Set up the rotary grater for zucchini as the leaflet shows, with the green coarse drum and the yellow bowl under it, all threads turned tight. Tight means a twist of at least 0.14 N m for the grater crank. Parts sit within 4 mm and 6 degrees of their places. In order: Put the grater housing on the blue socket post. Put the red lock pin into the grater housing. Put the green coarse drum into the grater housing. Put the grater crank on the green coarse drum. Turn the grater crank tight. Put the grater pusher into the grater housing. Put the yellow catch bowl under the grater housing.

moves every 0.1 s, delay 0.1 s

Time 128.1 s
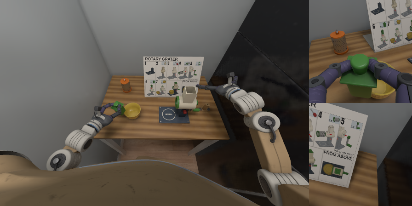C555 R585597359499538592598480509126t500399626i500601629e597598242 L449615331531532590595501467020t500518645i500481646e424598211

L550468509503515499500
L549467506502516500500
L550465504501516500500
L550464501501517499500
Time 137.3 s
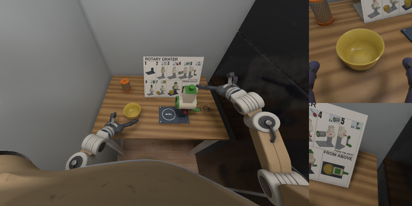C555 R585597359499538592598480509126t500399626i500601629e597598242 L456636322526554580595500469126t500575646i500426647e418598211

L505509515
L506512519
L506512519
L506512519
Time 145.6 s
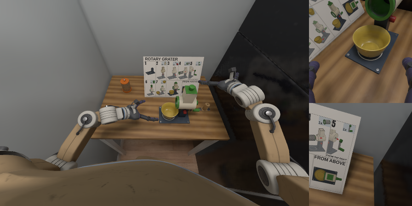C555 R589596366500538592598480508126t500399626i500601629e597595248 L492626329571553545554500416126t500574646i500426647e414604251

done
